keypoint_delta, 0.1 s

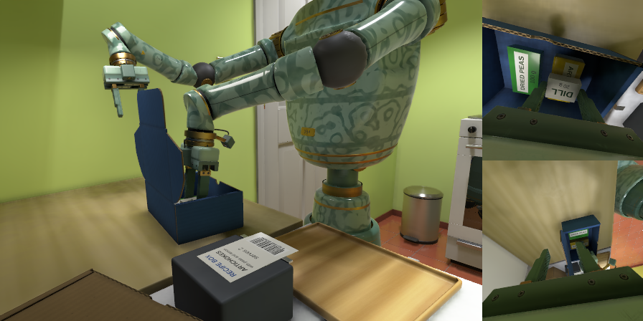R -292 26 811, 19 93 -31, 86 0 52, 50. L -110 218 642, -13 99 -9, 52 -1 -85, 59. Base. Camera 279, -1 20 98, 100 3 0

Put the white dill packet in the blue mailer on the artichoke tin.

R500500500 L500507500509499486493499512 B500500500
